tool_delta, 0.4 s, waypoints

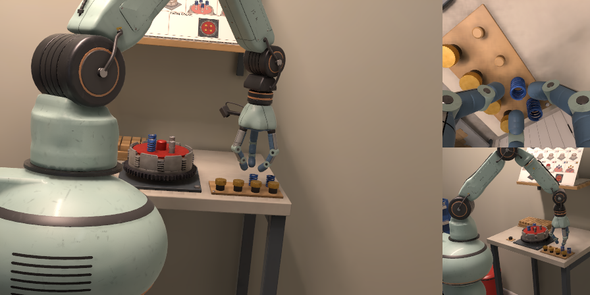R 110 370 1384, 0 100 0, 85 0 52, 29, tips 0 -23 146, 20 11 146, -19 11 146. Base. Camera 431, 2 24 97, 100 -9 0

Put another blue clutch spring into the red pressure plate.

R497505505499499501499t500500500i500500500m501500500 B500500500
